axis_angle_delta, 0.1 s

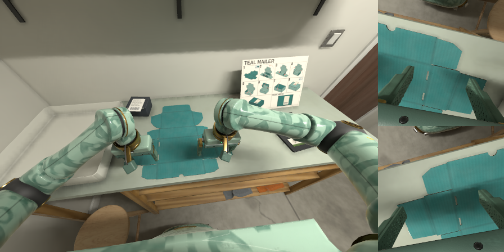R 368 -131 120, 5 5 -100, -1 100 5, 110. L 364 137 118, 5 -6 -100, -1 100 -6, 80. Base. Head -6 49. Camera 130 -8 552, 66 -7 -75, -10 -99 0

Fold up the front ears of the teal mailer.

right position: 0.0 -0.1 -1.0; rotation: -0.10 -0.99 0.00 0.5; gripper: 8.0
left position: 0.1 0.1 -1.1
